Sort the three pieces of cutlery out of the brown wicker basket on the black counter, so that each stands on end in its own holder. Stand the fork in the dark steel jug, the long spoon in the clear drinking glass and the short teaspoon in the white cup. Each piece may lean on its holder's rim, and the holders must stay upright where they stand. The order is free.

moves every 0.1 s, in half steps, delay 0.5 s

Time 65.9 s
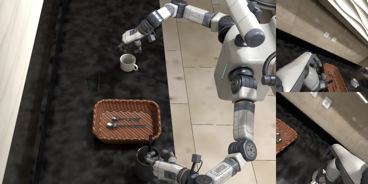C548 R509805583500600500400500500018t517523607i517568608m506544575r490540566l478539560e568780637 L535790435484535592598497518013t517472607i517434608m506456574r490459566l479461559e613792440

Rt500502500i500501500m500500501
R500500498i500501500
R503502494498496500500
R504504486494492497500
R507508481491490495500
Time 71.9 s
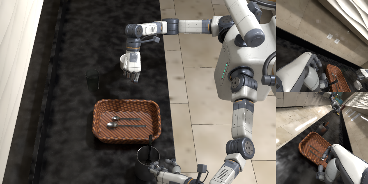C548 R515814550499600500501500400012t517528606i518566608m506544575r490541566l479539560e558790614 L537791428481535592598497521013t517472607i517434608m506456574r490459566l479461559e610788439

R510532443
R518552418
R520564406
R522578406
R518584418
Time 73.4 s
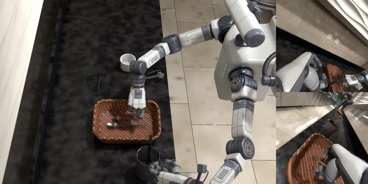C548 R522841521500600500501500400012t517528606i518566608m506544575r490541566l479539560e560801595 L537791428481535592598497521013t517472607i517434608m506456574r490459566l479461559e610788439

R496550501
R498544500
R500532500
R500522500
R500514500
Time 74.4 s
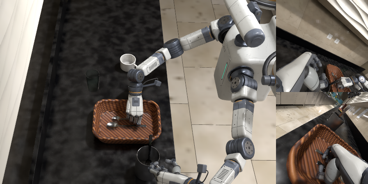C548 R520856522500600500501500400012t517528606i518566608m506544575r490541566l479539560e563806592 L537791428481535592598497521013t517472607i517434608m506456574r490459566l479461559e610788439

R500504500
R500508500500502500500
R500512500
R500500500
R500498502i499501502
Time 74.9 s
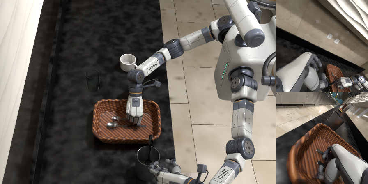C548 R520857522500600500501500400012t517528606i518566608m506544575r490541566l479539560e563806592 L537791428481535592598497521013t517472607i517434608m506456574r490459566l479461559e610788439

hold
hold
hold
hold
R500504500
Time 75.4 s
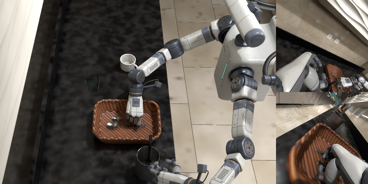C548 R520857522500600500499500400012t517528606i517566607m506544575r490541566l479539560e563807593 L537791428481535592598497521013t517472607i517434608m506456574r490459566l479461559e610788439

R500506500
Ri500501500
hold
hold
R500508502t500505500i500496500
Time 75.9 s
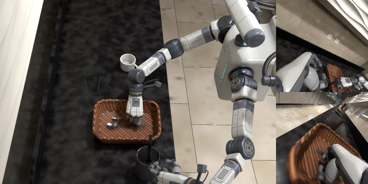C548 R520857522500600500499500400012t517528606i517566608m506544575r490541566l479539560e563807593 L537791428481535592598497521013t517472607i517434608m506456574r490459566l479461559e610788439

R500510502
Ri500496501
Rt500502500i500496501
Ri500496501
Rt500502500i500496501
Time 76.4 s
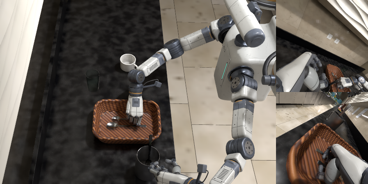C548 R520857522499600499499499400012t517528606i518566607m506544575r490541566l479539560e563807593 L537791428481535592598497521013t517472607i517434608m506456574r490459566l479461559e610788439

Rt500503500i500495500
Rt500503500i501495500
Rt500503500i501495500
Rt501504497i501494497m500500499r500500499l500500499
Rt501502497i501496497m500500497r500500497l500500498
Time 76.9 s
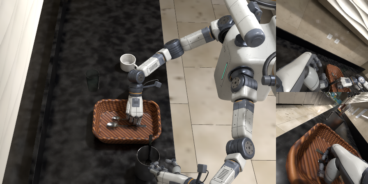C548 R520857521499600499499499400003t517534607i518559608m506544575r490541566l479539560e563807593 L537791428481535592598497521013t517472607i517434608m506456574r490459566l479461559e610788439

Rt500502497
Rt500504498m500500497l500501498
Rt500506498i500495499r500500498
R502510502
Rt501507497i501494497m500500498l500500498
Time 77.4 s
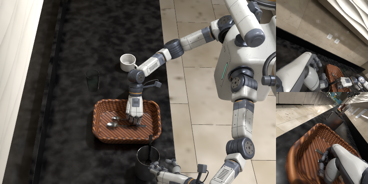C548 R520857521499600499499499400001t518534607i519557608m506544573r490541565l479539559e563807593 L537791428481535592598497521013t517472607i517434608m506456574r490459566l479461559e610788439

hold
Rt501509495i502492496m500500498r499501498
hold
hold
R502504502t501510495i501491496m500500499l500501499
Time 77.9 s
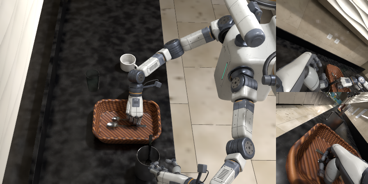C548 R520857521499600499499499400001t518534607i518557608m506544570r490541562l479540556e563807593 L537791428481535592598497521013t517472607i517434608m506456574r490459566l479461559e610788439

R502498502t501511494i501490495r500500499
R502498502
R500498502t502513493i502489493m500500499r500501499l501500499
hold
Rt501514493i500488493m500501498r500501499
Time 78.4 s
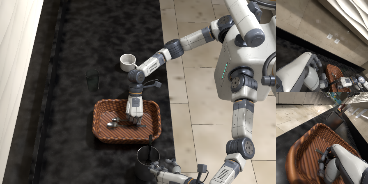C548 R520857521499600499499499400001t518534606i520557608m506544568r490541560l478540555e563807593 L537791428481535592598497521013t517472607i517434608m506456574r490459566l479461559e610788439

Rt502514492i498487492r500500499
hold
Rt504515491i498486491m500500499r500500498l500501499
hold
R500494500501500494500t503517490i504485490m500500499l500501499
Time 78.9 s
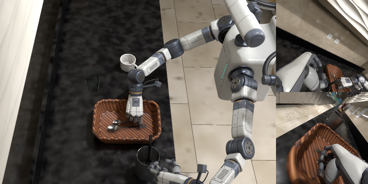C548 R520856522500600500499500400000t517535607i525556608m506544566r490542559l479541553e563807593 L537791428481535592598497521013t517472607i517434608m506456574r490459566l479461559e610788439

R500484502500498486500
R500472502499498476500t502518489i504484489m500500499r500501499l500500499
R504462503501500468500e482456469
R508460501501506466500e481454475
R510464497499514467500e486464488
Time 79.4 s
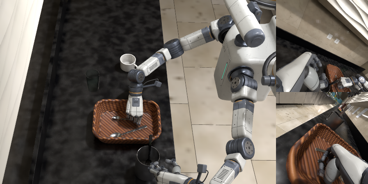C548 R520856522500600500499500400001t518535607i518557609m506545565r490542557l478541552e563807593 L537791428481535592598497521013t517472607i517434608m506456574r490459566l479461559e610788439

R515466492499520467500e490474497
R513464492498522469500e491478505
R509456491496522469500e493482507
R503446490494522471500
R497436492494524471500
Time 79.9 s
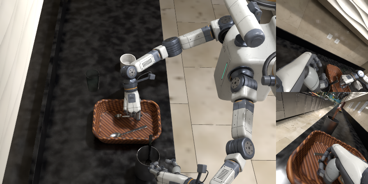C548 R522848522525597499497500400001t519535607i518557609m506545563r490543556l478542551e560798587 L537791428481535592598497521013t517472607i517434608m506456574r490459566l479461559e610788439

R491430493492524471500
R484426502492524473500
R477428517490524474500
R471434536490526474500
R463442557488526474500
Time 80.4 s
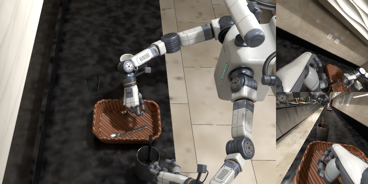C548 R525835519550586488477500403001t519535607i518557609m506545563r490543556l478542551e557793588 L537791428481535592598497521013t517472607i517434608m506456574r490459566l479461559e610788439

R463456575487526478500
R464472594489526480500
R473486603488526482500
R484492609488524484500e523518594
R494494610490522488500e531518595
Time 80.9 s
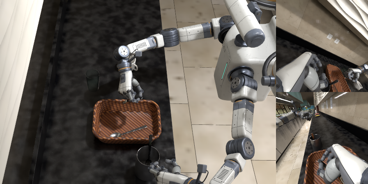C548 R519814525565567464452500412001t519535607i518557609m506545563r490543556l478542551e556788595 L537791428481535592598497521013t517472607i517434608m506456574r490459566l479461559e610788439

R500494613492522489500
R502494609491522491500
R504496612491522491500
R504498614491522493500
R502500611491524493500
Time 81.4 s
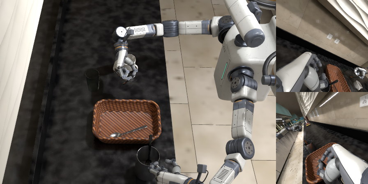C548 R513808552563552442433500426001t519535607i518557609m506545563r490543556l478542551e561793618 L537791428481535592598497521013t517472607i517434608m506456574r490459566l479461559e610788439

R501502607491528493500e552498560
R500504599493532495500e556498557
R499504575494530497500
R498502542496524497500
R496502516498516500500
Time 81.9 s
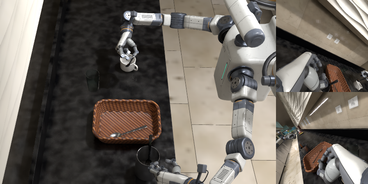C548 R514807581552542426418500443001t519535607i518557609m506545563r490543556l478542551e573797637 L537791428481535592598497521013t517472607i517434608m506456574r490459566l479461559e610788439

R497500504
hold
R500500500
hold
R500512500500498502500
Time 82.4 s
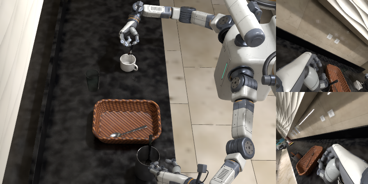C548 R513807597534537414407500464001t519535607i518557609m506545563r490543556l478542551e585797648 L537791428481535592598497521013t517472607i517434608m506456574r490459566l479461559e610787439

R498530500497496510500
R498550502494496511500
R502568502497496510500t501518489i504483488m500500499r500500499
R506570501499498506500
R504556501
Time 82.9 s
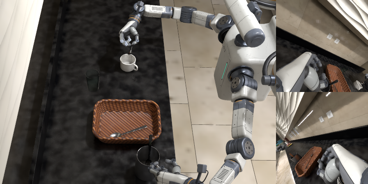C548 R513808597533537414407499464001t519535607i518557609m506545563r490543556l478542551e585797648 L537791428481535592598497521013t517472607i517434608m506456574r490459566l479461559e610787439

R500540500
R500528500
R500520500
R500514500
R500508500
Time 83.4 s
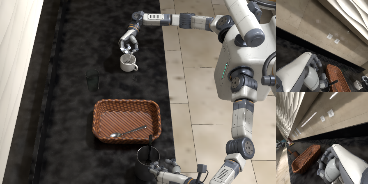C548 R513822598533537413408491461001t518535607i518557609m506545563r490543556l478542551e584803644 L537791428481535592598497521013t517472607i517434608m506456574r490459566l479461559e610787439

hold
hold
R500500500
hold
Rt500510495i502491494
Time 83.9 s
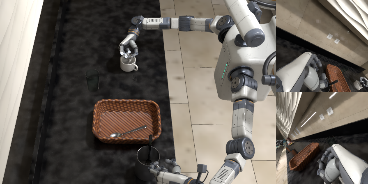C548 R513829598533538413408491461001t518535607i518557609m506545563r490543556l478541551e583806641 L537791428481535592598497521013t517472607i517434608m506456574r490459566l479461559e610787439

Rt499500500i500499500
Rt500498500i500502500
Rt500496500i499505500
Rt500491500i499511499m500499503r500499502l500500501
Rt500494501i499508499m500499506r500497503l500499504
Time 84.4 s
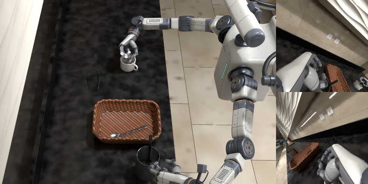C548 R513829598533538413408491461001t518535607i518557609m506545563r490543556l478541551e583806641 L537791428481535592598497521013t517472607i517434608m506456574r490459566l479461559e610787439

Rt500498499m500500507r500498506l500499503
Rt499501499m500500506r500499504l501498505
Rm500500505l501500503
Ri500499500m500500504r500500502l500500503
Rr500500502l500500502
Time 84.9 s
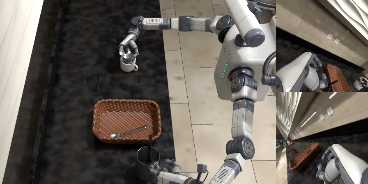C548 R513829598533538413408491461011t518528607i517565608m506544564r490542557l478541552e583806641 L537791428481535592598497521013t517472607i517434608m506456574r490459566l479461559e610787439

Rr500500502
Rr500500502
R499492504r500500502l501500501
R497478510500498502500r500500502
R492466513503490508500
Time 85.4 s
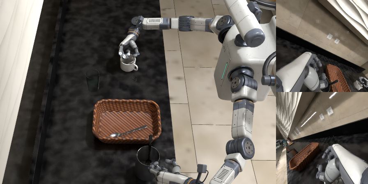C548 R513829598533538413408491462012t517528606i517566608m506544573r490540563l478540558e583806641 L537791428481535592598497521013t517472607i517434608m506456574r490459566l479461559e610787439

R490458511509478520500l500499500
R492460501514468528500
R496466485514464530500
R503472468514464530500
R507480452516466531500
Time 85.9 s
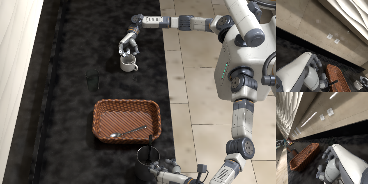C548 R512825600534539415410489459012t517528606i517566608m506544574r490540566l479540559e581804641 L537791428481535592598497521013t517472607i517434608m506456574r490459566l479461559e610787439

R512486433516466531500e484488486
R514492415514466530500e486496484
R519498400514466530500e487502478
R522502390514468530500
R523504380512468530500
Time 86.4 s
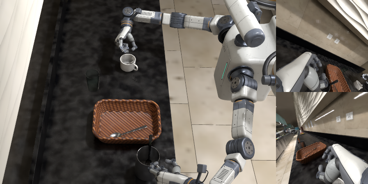C548 R512817597544558431429476434012t517528606i517566608m506544574r490540566l479539559e571796635 L537791428481535592598497521013t517472607i517434608m506456574r490459566l479461559e610787439

R526510376512468528500
R526512374512468528500
R526516376512470528500e475496438
R526522376512472528500e474492430
R526526376512470528500e477490418
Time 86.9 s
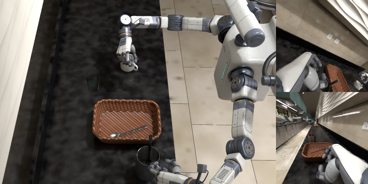C548 R517818569542580458465471411012t517528606i517566608m506544574r490540566l479539559e565796626 L537791428481535592598497521013t517472607i517434608m506456574r490459566l479461559e610787439

R525530382512468528500
R524536390512468530500
R522544404514468530500
R519552422514466532500e502484419
R514552447512470528500e502480442
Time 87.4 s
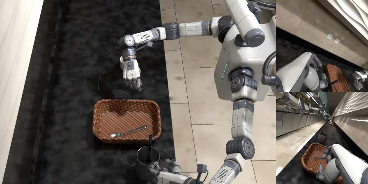C548 R523823539530592477497477403012t517528606i517566608m506544574r490540566l479539559e560795612 L537791428481535592598497521013t517472607i517434608m506456574r490459566l479461559e610788439

R508544471509476522500e501482462
R503528490504486513500e500492484
R500512498501494506500
hold
hold
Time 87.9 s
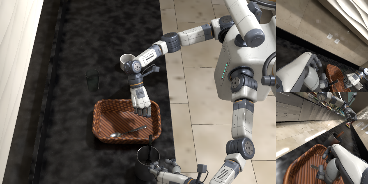C548 R528835514508600496532494405012t517528606i517566608m506544574r490540566l479539559e557792587 L537791428481535592598497521013t517472607i517434608m506456574r490459566l479461559e610787439

R498518500500504500500
R496540499500506500500e502508498
R498550500500506498500
R498550500500504500500
R500544500
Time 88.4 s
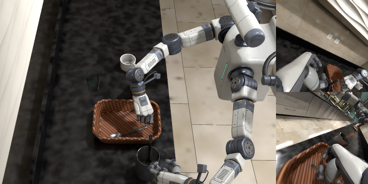C548 R528840512500600500540500409012t517528606i517566608m506544574r490540566l479539559e558789582 L537791428481535592598497521013t517472607i517434608m506456574r490459566l479461559e610787439

R500536500
R500526500
R500522500
R500518500
R500512498
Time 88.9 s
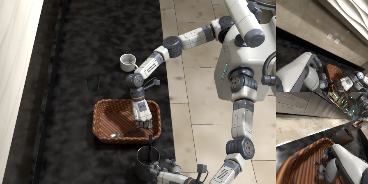C548 R527852512500600500537500407012t517528606i517566608m506544574r490540566l479539559e559794580 L537791428481535592598497521013t517472607i517434608m506456574r490459566l479461559e610788439

R500506500
R500502500
hold
Ri500501500
Rt500505500i500495500
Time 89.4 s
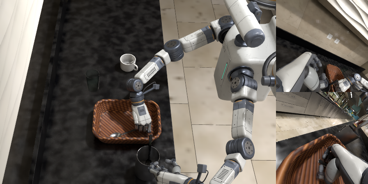C548 R527858512500600500537500407012t517528606i517566608m506544574r490540566l479539559e561796578 L537791428481535592598497521013t517472607i517434608m506456574r490459566l479461559e610788439

R500504500
hold
R500504502i500496501
Ri500496500
Rt500502500i500495500
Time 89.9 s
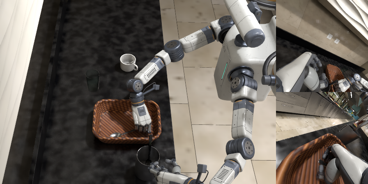C548 R527858512500600500537500407010t517529606i518565607m506544574r490540566l479539559e561796578 L537791428481535592598497521013t517472607i517434608m506456574r490459566l479461559e610788439

Rt500503500i500495500
Rt501501499i501498499
Rt502508495i502493495m500500498r500500498l500501498
Rt502514491i503487491m500500497r500500497l501500497
R500504502t502516491i503486491m500500497r500500497l501501497
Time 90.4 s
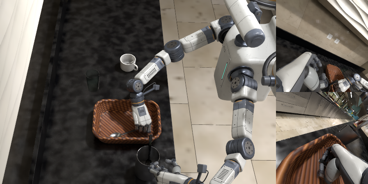C548 R527858511500600500537500407003t517533606i518559607m507544574r490540566l479539559e561796578 L537791428481535592598497521013t517472607i517434608m506456574r490459566l479461559e610788439

Rt502517491i503484491m500500497r500500497l501501497
Rm500500497r500500497
Rm500500497r500500497l500500498
Rm500500497r500500497l500500498
R500504502502500498500
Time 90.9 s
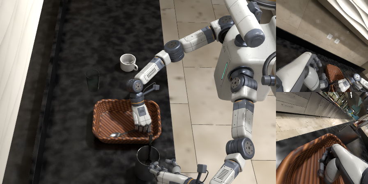C548 R527858512500600500537500407001t518534606i519557607m507544571r490540563l479539557e561796578 L537791428481535592598497521013t517472607i517434608m506456574r490459566l479461559e610788439

R505494507503500494500m500500497r500501498l500501498
R514482512506500487500
R524464516509500479500
R532452517512500473500m500501498r499501498l500501499
R534448515512504469500
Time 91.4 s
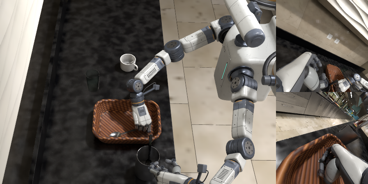C548 R527858512500600500537500407001t518534606i518557607m507544567r490540559l479540553e561796578 L537791428481535592598497521013t517472607i517434608m506456574r490459566l479461559e610788439

R537448509513508467500
R534450501511514467500r500502499e494480499
R531452494511518467500e494476499
R526450490509520467500e496480497
R520442487507522469500e496484501
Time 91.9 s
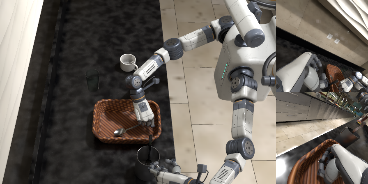C548 R534850515517598507537500407002t518534606i518557608m507545563r490541557l478542551e560794578 L537791428481535592598497521013t517472607i517434608m506456574r490459566l479461559e610788439

R514430486507524469500e495482503
R508420485506524471500e493470505
R503412482504524470500e495462505
R496408483502526470500
R489408490500526472500
